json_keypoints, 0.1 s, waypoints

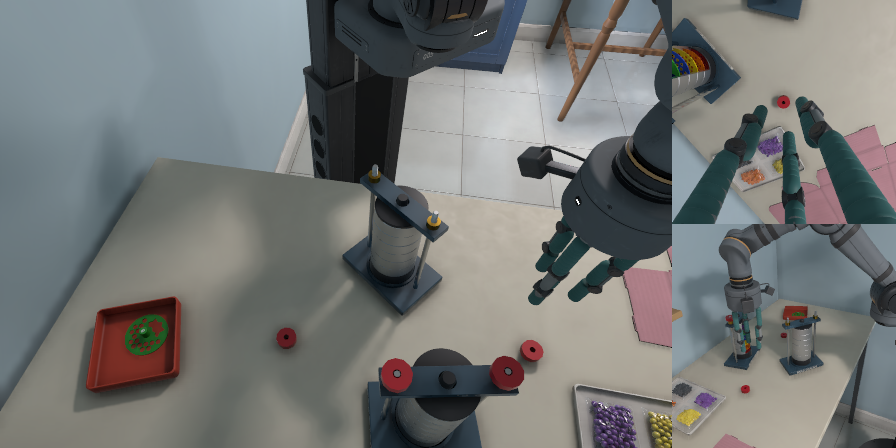R 600 -189 189, -2 -1 -100, -89 46 1, 42. Base. Camera 668 -539 657, -50 30 -81, 54 84 -2
{"arm": {"points": [602.5, -188.2, 309.0, 627.7, -203.6, 188.6, 572.6, -174.9, 189.4]}, "base": [0.0, 0.0, 0.000]}

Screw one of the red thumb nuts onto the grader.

{"arm": {"points": [630.4, -178.9, 233.2, 659.7, -188.8, 113.1, 600.1, -171.4, 113.2]}, "base": [-0.3, -0.3, 0.001]}
